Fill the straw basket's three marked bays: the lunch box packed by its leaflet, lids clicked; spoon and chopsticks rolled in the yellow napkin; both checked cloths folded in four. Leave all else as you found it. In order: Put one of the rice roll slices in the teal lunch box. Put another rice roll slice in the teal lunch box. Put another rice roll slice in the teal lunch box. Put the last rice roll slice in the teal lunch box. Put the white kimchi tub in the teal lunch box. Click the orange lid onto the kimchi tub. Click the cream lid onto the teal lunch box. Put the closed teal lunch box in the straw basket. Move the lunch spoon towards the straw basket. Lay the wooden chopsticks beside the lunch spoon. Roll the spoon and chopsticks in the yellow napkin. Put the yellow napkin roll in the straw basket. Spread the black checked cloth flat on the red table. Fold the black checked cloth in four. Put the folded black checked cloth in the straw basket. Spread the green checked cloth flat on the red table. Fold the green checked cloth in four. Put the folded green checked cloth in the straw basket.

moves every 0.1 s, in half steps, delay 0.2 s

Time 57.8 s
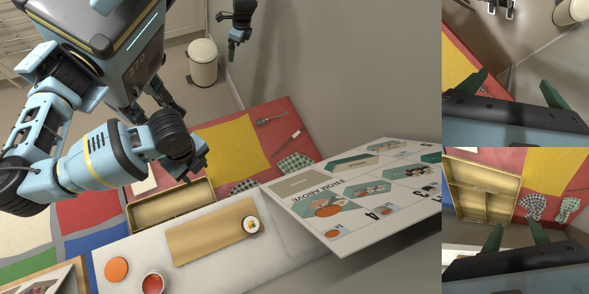C570 R492649282519597483566500575054e409608267 L527684427500600500544500590110e514589492

R530438457498486499500
R543462457500488500500
R555486452500490500500e541490515
R562498450498492499500e551494518
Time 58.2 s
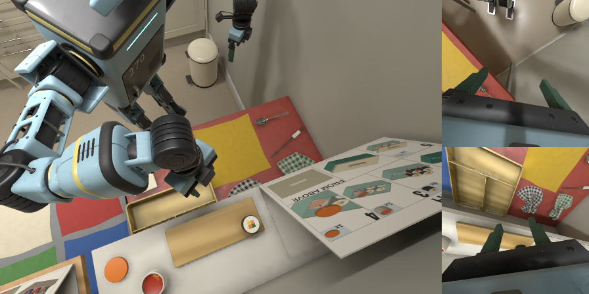C570 R498634273521597486557500582054e413604269 L527684427500600500544500590110e514589492

R561498452499492497500e550494520
R561500452498492499500e557500524
R558496453498492499500
R545504464
